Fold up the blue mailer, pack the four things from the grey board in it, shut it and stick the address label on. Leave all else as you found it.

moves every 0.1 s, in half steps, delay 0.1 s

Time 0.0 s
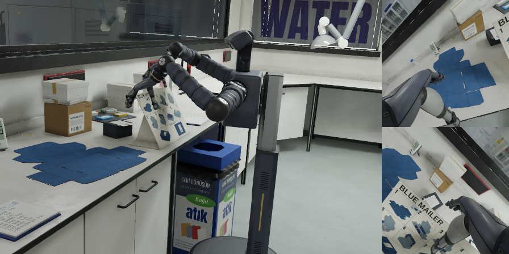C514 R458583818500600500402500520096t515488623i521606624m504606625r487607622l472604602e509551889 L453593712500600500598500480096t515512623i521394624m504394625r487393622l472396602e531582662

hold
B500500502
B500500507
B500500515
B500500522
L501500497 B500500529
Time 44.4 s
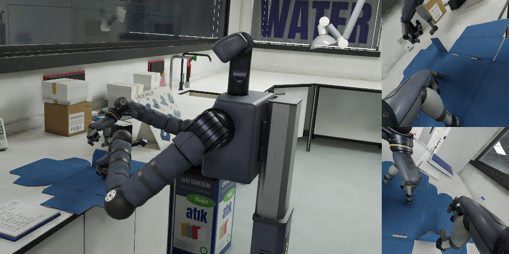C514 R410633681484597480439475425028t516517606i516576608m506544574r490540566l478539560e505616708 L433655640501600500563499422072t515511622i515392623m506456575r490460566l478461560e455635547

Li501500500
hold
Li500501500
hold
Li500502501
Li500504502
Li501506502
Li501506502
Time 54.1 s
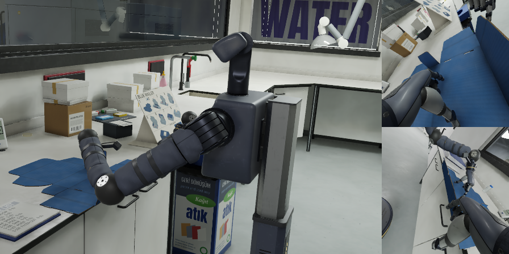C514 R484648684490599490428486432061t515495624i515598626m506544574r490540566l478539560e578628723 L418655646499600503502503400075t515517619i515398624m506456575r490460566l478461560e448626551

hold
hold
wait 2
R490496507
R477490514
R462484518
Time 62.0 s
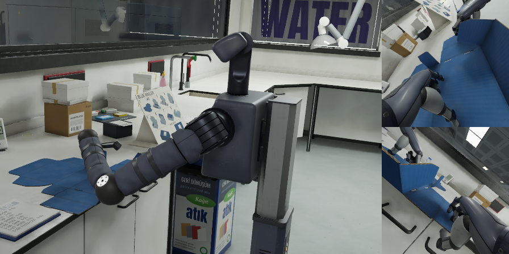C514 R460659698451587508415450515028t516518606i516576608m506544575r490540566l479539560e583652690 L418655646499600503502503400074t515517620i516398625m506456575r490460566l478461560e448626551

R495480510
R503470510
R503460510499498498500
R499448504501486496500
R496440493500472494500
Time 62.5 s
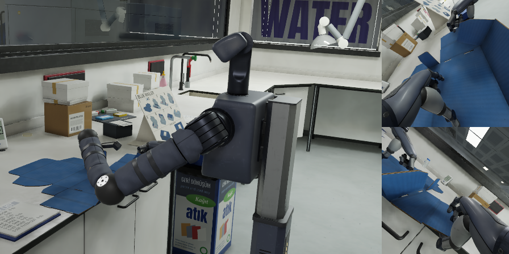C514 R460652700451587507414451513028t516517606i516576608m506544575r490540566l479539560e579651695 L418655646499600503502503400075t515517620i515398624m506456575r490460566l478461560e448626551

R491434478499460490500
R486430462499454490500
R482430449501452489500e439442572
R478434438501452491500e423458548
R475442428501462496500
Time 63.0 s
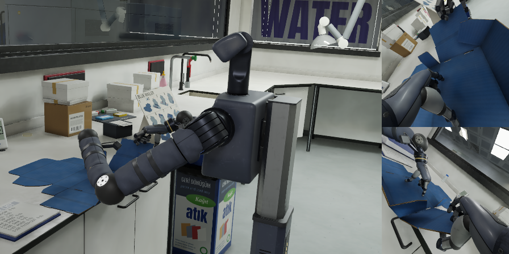C514 R457634690459591491412458478028t516517607i516576608m506544575r490540566l479539560e569635719 L418655647499600503502503400074t515517620i515398624m506456575r490460566l478461560e448626551

R472454427499476498500
R472464427497488499500
R472474431
R475484443t502501499m500500499 Li500510503
R480492456t503502499m500499499
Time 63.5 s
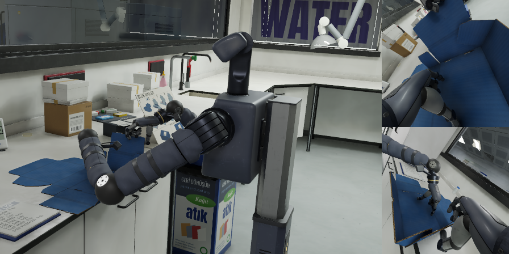C514 R450623671463591484416460464029t514516607i516576608m506544575r490540566l479539560e547634719 L418655646499600503502503400074t515517620i515400625m506456575r490460566l478461560e448626551

R488498476
R497500497t504503498
R510504530t504503498 Li502507501
R521512558t505503498m500498498 Li503506501
R526524574
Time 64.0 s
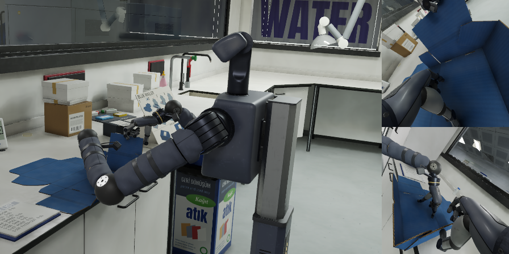C514 R450623671463591485416460464028t516517607i516576608m506544574r490540566l479539560e544634718 L418655646499600503502503400073t515516620i514400625m506456575r490460566l478461560e448626551

R526532576 Lt501499500i503506501
R522538569500514500500e571498507
R521538554500522500500t499500499m500500501 Lt501499501i503507502
R541526523501504496500t498499500m500501501 Lt500497503i502508502
R557504494503482491500t497498501m500501501 Lt500497503
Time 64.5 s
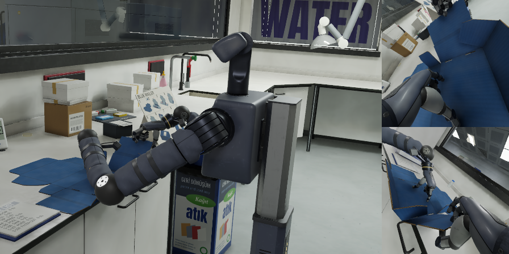C514 R456631687461591487413459472025t519519606i516576608m506542573r490540566l479539560e564632722 L418655646499600503502503400073t515516620i515400625m506456575r490460566l478461560e448626551

R548458485506470487500 Li502509502
R527424487508470485500 Lt500496502
R511442494505480490500 Lt501495502
R501480497
R498498501 Lt500494501
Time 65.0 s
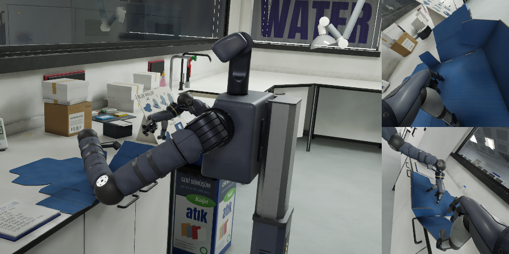C514 R467621685473595485418469452028t516517607i516576608m506543574r490540566l479539560e565621730 L418655646499600502503502400073t515516622i515400625m506456575r490460566l478461560e447626551

Lt500493502
Lt500493502
Li503509502
Lt501493502
R496500501
hold
Lt500493502
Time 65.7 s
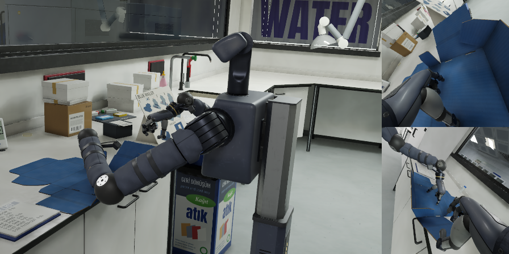C514 R467621685473595485418469452028t516517607i516576608m506543574r490540566l479539560e564621730 L418655646499600502503502400070t515513622i515400625m506456575r490460566l478461560e447626551

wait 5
Lt500493502
hold
hold
Lt501492502
hold
Lt500494501
Lt500495500i502509502
hold
hold
Lt501496501
hold
hold
hold
hold
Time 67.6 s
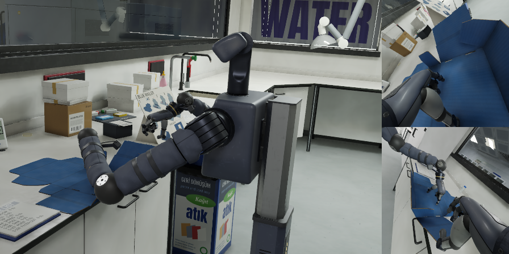C514 R467621685473595485418469452028t516517607i516576608m506543574r490540566l479539560e564621730 L418654646499600501503501400068t515511623i516400625m506456575r490460566l478461560e447626551

hold
Li501509502
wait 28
Lt502496501
hold
hold
Lt501497500
hold
hold
hold
hold
hold
hold
hold
Lt502496501
hold
Rt500499501i500502502m500500501
Rt502495509i500508511m499502514r500500504l500499501
Rt502485516i502519517m498516536r499502526l502497515 Lt502497501
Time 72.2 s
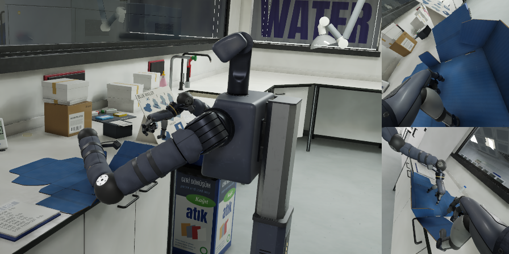C514 R467621685473595485418469452028t516517607i516577608m506543574r490540566l479539560e564621730 L418654646499600501502501400067t515511622i515400625m506456575r490460566l478461560e447625551

Rt500477514i503524512m498547546r497526550l499512539
Rt498477507i505518504m499558534r498556548l493546545
Rt500486501m500538514r499556527l492566524
Rt499494500m500520501r500540504l493551501 Lt503497500
Rm500509499r500518498l500520494
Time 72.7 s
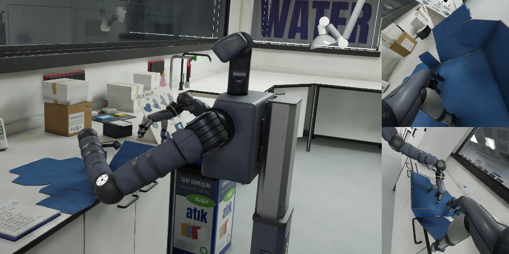C514 R467621685473595485418469452096t516490624i520605624m504598626r488588624l473581610e564621730 L418654646499600501502501400067t516511623i515401625m506456575r490460566l478461560e447625551

Rt498499500m500506499l500506496 Lt503498500
Rt499499500r500503499 Lt504498500
Lt503495502i501510503
R482498491501504496500 L495498483t502490504i501516504
R459492477503512491500 L480466464t502489504
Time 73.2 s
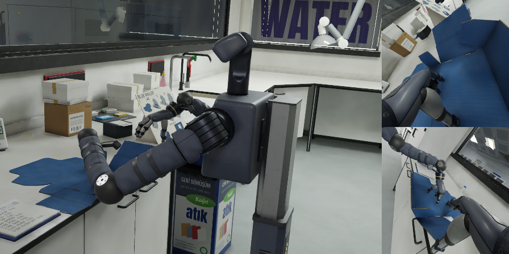C514 R467621685473595485417469453096t515487623i521605624m504606625r488607621l472601604e564621730 L418654646499600501502501400065t516509623i515402626m506456575r490460566l478461560e447625551

R443486466506516487500 L458448442497492499500t499492502i500503500
R441482460506516486500 L446456423495482497500t498490501i499497500m500500498r500500498l501500499
R442482462506516486500 L444474411492468496500t498483500i499506500m500500497r500500497l501500497
R444484463506516487500 L444486411490454495500t498504499i499495499m500501500r501500500l501500500
R445486465506516487500 L445494413487446494500t499499500i500503500m500500499r500500499l500500499
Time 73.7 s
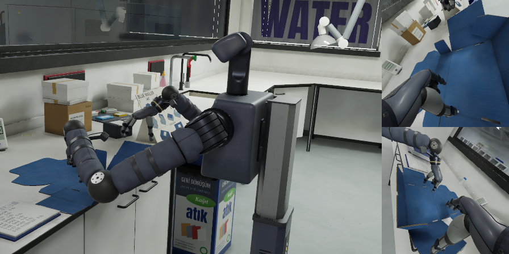C514 R452617676484598493408483464096t515488623i521605624m504606625r488607621l472601604e538621727 L406645627502600497520496402039t516490626i515415628m506456572r490460564l479461558e445620541

R443486466506516487500 L445494413486444494500t500514498i500487497m500500502r500500502l500500502e500476454
R449498459505516490500 L444494411486446494500
R462518453502516493500 L444494409487446494500t500509498
R472532450500514494500 L454510420488452495500
R476534451500514494500 L469530436491462497500
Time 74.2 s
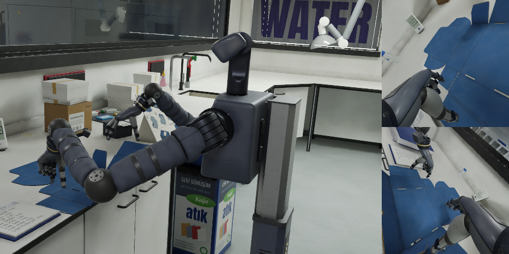C514 R439618665494600498403494478096t515488623i521605624m504606625r488607621l472601604e515617717 L391644602513599488565483426060t515504624i515402625m506456574r490460566l479461560e445614529

R474536452501514496500 L485542459493476498500
R473536450501512496500 L495542483
R475536449500512494500 L508530493
R475536449502514493500 L523512493500500500500
R483544459501510496500 L526506490
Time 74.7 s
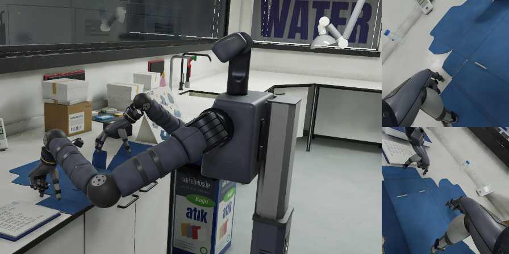C514 R432628652500600499400500491096t515488623i521605624m504606625r488607621l472601604e506620706 L389652594515598487575480437062t515505624i515400625m506456574r490460566l479461560e448616525

R497554472 L522504491
R507562483500502500500 L518504492i500504501
R510564486 L519504494
R507548489 L519504494
R503520495 L518504492i501504501
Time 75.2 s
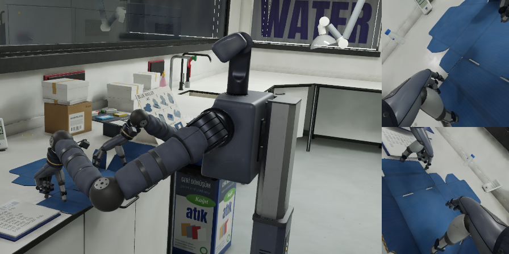C514 R432642645502600499400502494096t515488623i521605624m504606625r488607621l472601604e506627700 L393652592515598487576480438062t515505624i514400625m506456574r490460566l479461560e451617520

L513504494i501505502
L508502498
L500496500
L495488504t500498500i501503501
L483478514t500491500i500498500
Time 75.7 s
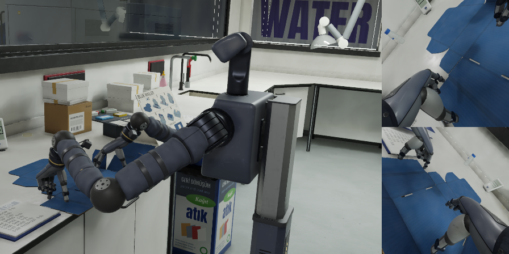C514 R432645645502600499400502494096t515488623i521605624m504606625r488607621l472601604e507628700 L395652591516598487575479438060t515505624i515404626m506456574r490460566l479461560e452617518

L472472524t500488495
L475476521t500487488i500497499
L488490510t501488483i500498499
L499498503t501493490i500499500
Lt500492499i500515502m500500499r500500499l500500499
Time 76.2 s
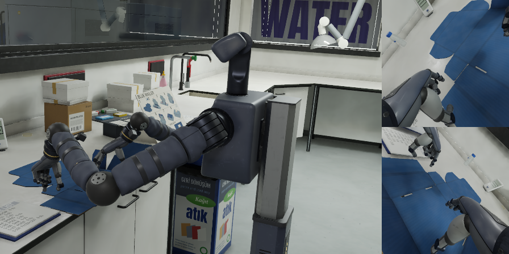C514 R432645645502600499400502494096t515488623i521605624m504606625r488607621l472601604e507628700 L391647595516598486575479437043t516486610i515400625m506456574r490460566l479461560e447615525

Lt500498498i500505500m501500500r500500501l500501500
L500500500i500508496m501500500r500500501
Li500504491m500500501r500500501
R504500501 L499500498t500500498i500511484m499500500
Li501511485r500500499l500499500
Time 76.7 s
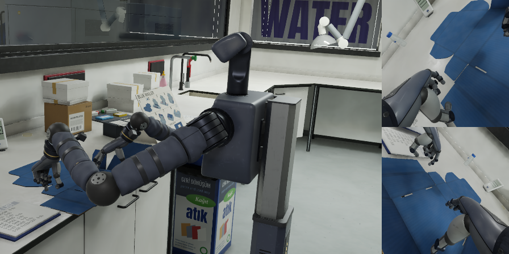C514 R432645645502600499400502494096t515488623i521605624m504606625r488607621l472601604e507628700 L391647595516598487575479437033t516483607i515413622m507456574r490460567l478462560e447615525

L499500498t501490498i501512501m500500498r500500498l501499498
Lt499500500i500499500m501500500r500500499l501500500
Lt500496500i500503497m500500499l501500500
Lt501491498i502511490m500500497r500499498l500500498
R503510501500498500500 L499500503505506503500t500504500i499496499m500500499r500500499l500500499
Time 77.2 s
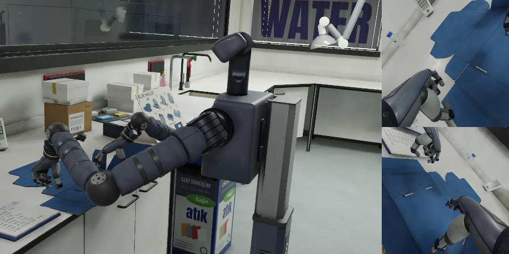C514 R433645645502600499400502494096t515488623i521605624m504606625r488607621l472601604e508628700 L390647595516598487575479437022t516478606i516426610m506456573r490460565l479461559e448615524

R509538501500494500500 L492498513518522511500t500506501i500498500m500500502r500500501l500500501
R513560502500492500500 L485498524531534517500t499509501i499493500
R511554501 L481498527536540520500
R504536499 L479498528538542519500
R502524499 L479500526538542519500
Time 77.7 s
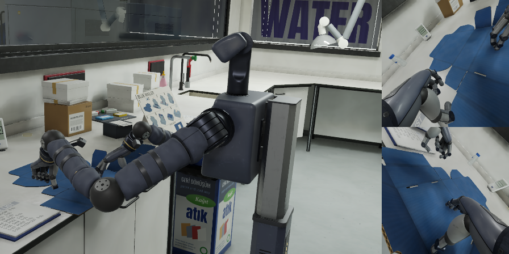C514 R434654645500600499400500490096t515488623i521605624m504606624r488607621l472601604e513632701 L387646601502600507557504418028t516483606i516424607m506456574r490460566l479461560e451618521

L477502526538540519500
L473504527536540520500
Rm501499502 L474512525534538521500
L480534523528532516500
L486548517518522511500
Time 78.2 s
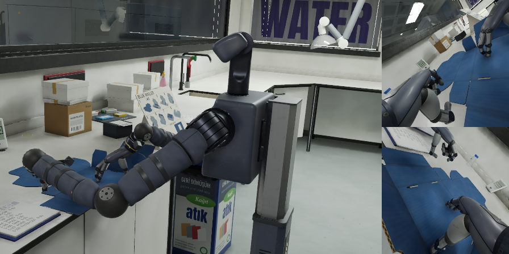C514 R434654645498600499401498490096t515487623i521605624m504606624r488607621l472601604e514633701 L381647609493591541520541411028t516483606i516423607m506456574r490460566l479461560e452625527

Rm501500502 L493534511510510505500
hold
hold
Rt500501500m501500502
hold
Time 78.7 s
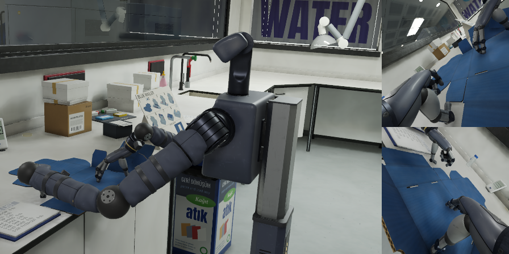C514 R435654645498600499401498490096t515487623i521605624m504607625r488607621l472601604e514633701 L380652611493588547512548413028t516483606i516423607m506456574r490460566l479461560e453628533

hold
Rt500501501 L494504500
hold
Rm502500502 L494504500
hold
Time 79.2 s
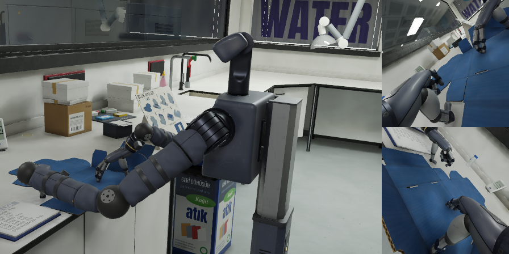C514 R435654645497600499401497490096t515487623i521605624m504606625r488607621l472601604e514633701 L380653611493588547512547413028t516483606i516423607m506456574r490460566l479461560e452628533

hold
R500520500503500497500t500501500 L496504501
R502518499506500505500 L497506503
R504514499507498508500m501500500
R506514498506498513500t501503501m500501499 L499506504
R506514498506500513500 L502504508
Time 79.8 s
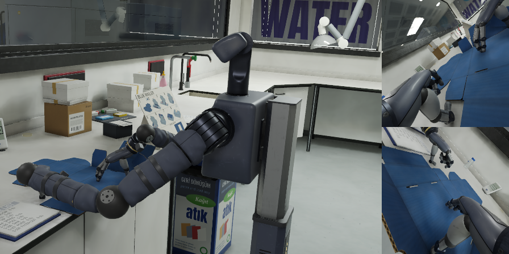C514 R434654645493600502401493490096t515486622i521605624m505606627r488607621l472601604e515634702 L379653611493588547512547413028t516483606i516423607m506456574r490460566l479461560e452628533

R506514500506500511500 L504502511
R503514501t502503501 L505502517
Rt502503501 L507502523
Rm500499500 L509502527
L509500527498500501500
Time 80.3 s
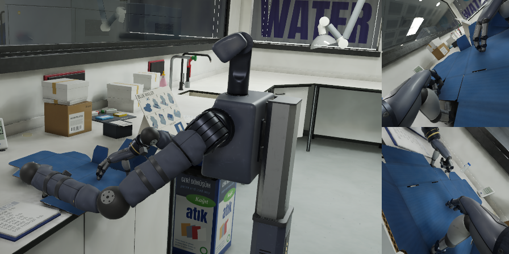C514 R435654644485599507402486490096t514487623i521605624m504607626r488607621l472601604e517635702 L381654615494588547512547413028t516483606i516423607m506456574r490460566l479461560e453629534

Rt503504501 L505500517
R499516503497500497500m500498500 L501500508
R497518503494500489500t503505501 L499496504
R495520504493500483500 L499492503
R495520504491500480500t503504501m500497500 L499488503
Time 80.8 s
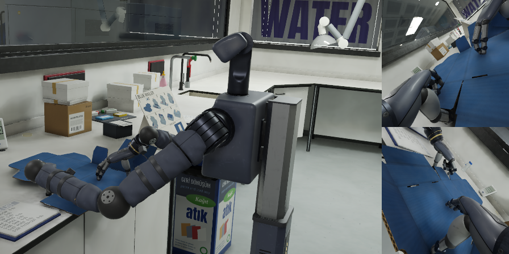C514 R435654645489599505401489489096t514488622i521605624m504608625r488607621l472602604e516634702 L383653618493588546512547412028t516483606i516423607m506456574r490460566l479461560e453629536

R497520503492500482500 L499484504499502498500
R498518501494502489500m500496501 L504478513493508498500
Rm500495502 L510474524485514499500t500499500
R501518502500500494500m500495503 L513472534481518500500
L515474539480520498500
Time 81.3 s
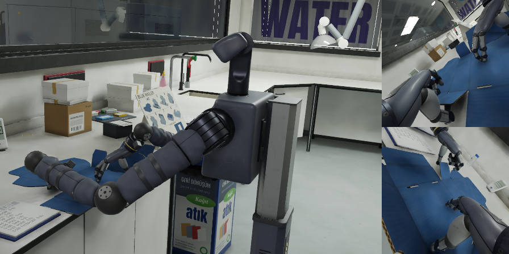C514 R435654645499600499401499490096t516490623i521605624m504608624r488607621l472602604e514633701 L384648621496591542507542409028t516483607i516423607m506456574r490460566l479461560e450626537

L518480543480520498500
Rm500495503 L519486546479520500500t501500500
L520494548480518502500e478466543
Rt500501500 L522502548482518502500
L521512546484518501500
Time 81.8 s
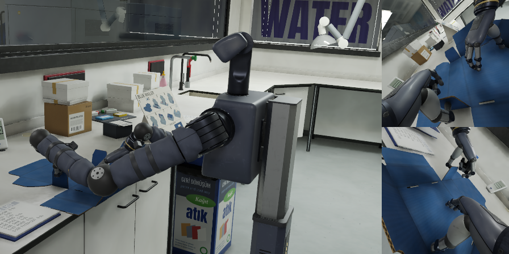C514 R434654645498600499401498490096t517491623i521605624m504607625r488607621l472602604e514633701 L390643632502597524490524404028t516483607i516423607m506456574r490460566l479461560e442617549

Rm500495502 L519520546486516502500
Rt499501500 L516526543490508501500t500500499
L512530538
L510536532500500500500
Rm500494502 L509538527
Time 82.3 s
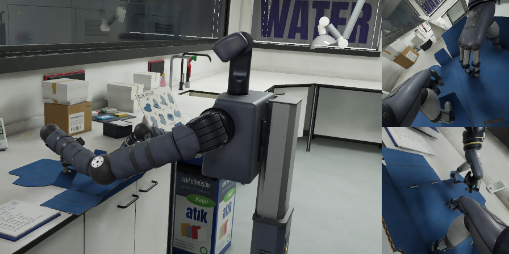C514 R434654645498600499401498490096t516491623i521605624m504607625r488607621l472602603e514633701 L396648643503599513479513403028t517482606i516423607m506456574r490460566l479461560e441614560

Rt499501500 L504534518
L502528512
Rl500502499 L499518504
L496504501
L494484494t500501500
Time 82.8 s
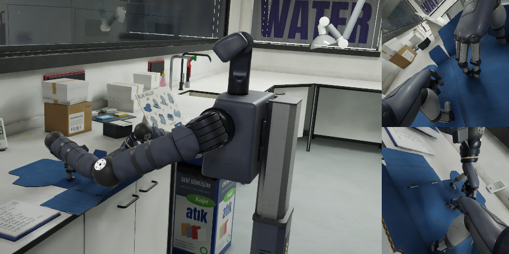C514 R434654645498600499401498490096t516491623i521605624m504607625r488607621l472603603e514633701 L398655648503599513479514403027t516482606i516423607m506456574r490460566l479461560e443617564

Rt499502500m501494502 L491464484
L485454471
Rt499501500 L480454462502498499500
Rm500493502 L474458452508492498500
L472462446514486498500
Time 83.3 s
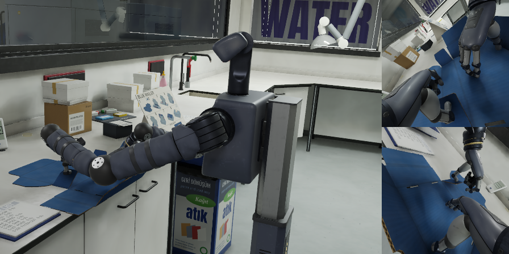C514 R434654645498600499401498490096t516491623i521605624m504607625r488607621l472604602e514633701 L395646642502599514479514403028t516483606i516423607m506456574r490460566l479461560e441614559

L474456452516484497500
L480448464513488496500
L488464481
L494490495502498499500
hold
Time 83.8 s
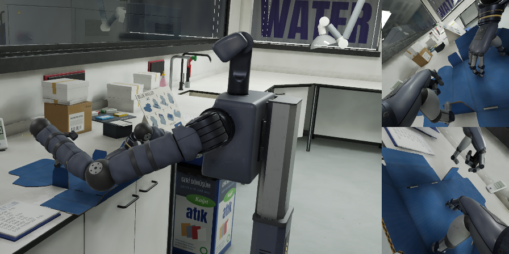C514 R434654645498600500401498490096t515491623i521605624m504607625r488607621l472604602e514633701 L390634631503597525490525404028t516483606i516423607m506456574r490460566l479461560e441614548

hold
L496502501
hold
Rm501493502
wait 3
L525494460t499506507i499493509e510508446
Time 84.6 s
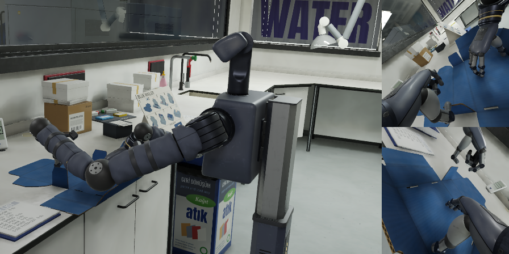C514 R434654645498600499401498490096t516491623i521605624m504607625r488607621l472604602e514633701 L390634631502597525491525404028t516483606i516423607m506456574r490460566l479461560e441614548

L554488418t499511514i499484518e527516395
L570490402497498499500t497520516i500483515
L576492409496496499500t499515510
Rm500493502 L580494416495494497500t502509504i500495501
L585496418493492498500t501503501
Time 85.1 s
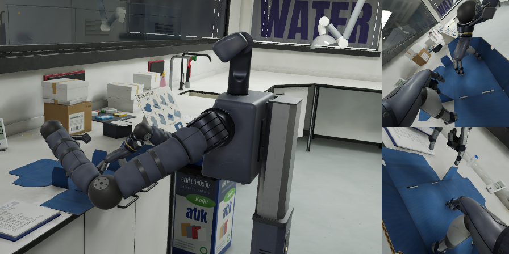C514 R434654645498600500401498490096t515491623i521605624m504606625r488607621l472604602e514633701 L406631610501597523493523403058t514503624i515404625m506456574r490460566l479461560e449617525

L587498418493492498500
L585498418493492498500
L585496418493492498500
L582498421493492498500e580400395
L567502441493494498500e565388421
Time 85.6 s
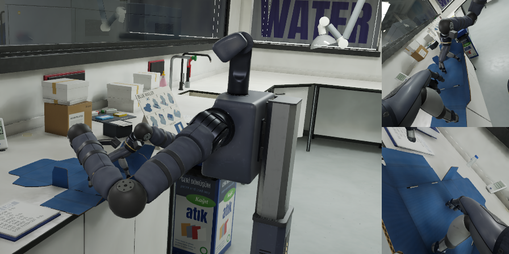C514 R434654645498600499401498490096t515491623i521605624m504606625r488607621l472604602e514633701 L429630587499598518501518402061t515505625i515402625m506456574r490460566l479461560e467608495

L549506461e545378450
L539510471497500497500e534344468
L537512471497498497500e528338489
L533536479e520400498
L530564488500498500500
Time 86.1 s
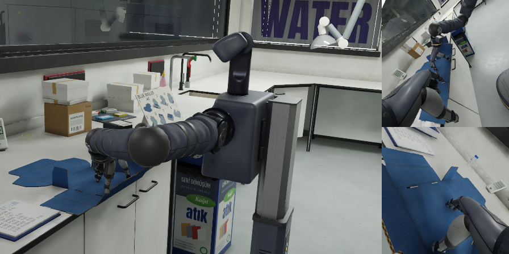C514 R434654645498600499401498490096t515491623i521605624m504606625r488607621l472604602e514633701 L443632576499599514504514401061t515505625i515402625m506456574r490460566l479461560e480570481

L520580496
L506576498
L498550501
Rt501501501
Rm501494503 L499502503
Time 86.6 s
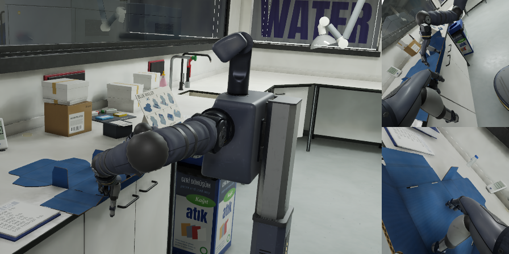C514 R434654645498600500401498490096t515491623i521605624m504606625r488607621l472604602e514633701 L447648575499599514504514401061t515505625i515402625m506456574r490460566l479461560e480573481

hold
L498500501
L494500502
L471496509
L444492516
